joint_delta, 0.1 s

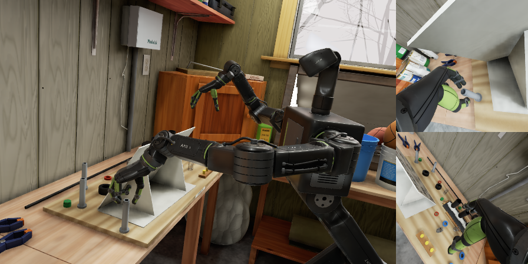R joints 42 80 3 113 83 -101 22, 385 -428 346, 0 0 -100, 100 0 0, 96, tips 15 -12 123, 21 106 124, 4 106 125, -13 107 122, -28 104 102. L joints 90 32 -97 81 59 -60 60, 632 150 129, 0 0 -100, -100 0 0, 32, tips 15 -24 125, 23 -71 125, 7 -70 125, -10 -40 66, -21 -39 60. Torso joints 355. Base. Camera 496 1045 584, -6 -97 -24, -99 3 12

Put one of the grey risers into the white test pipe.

L497501499503496502504501t500500500i500500500m500500500r500500500l500500500
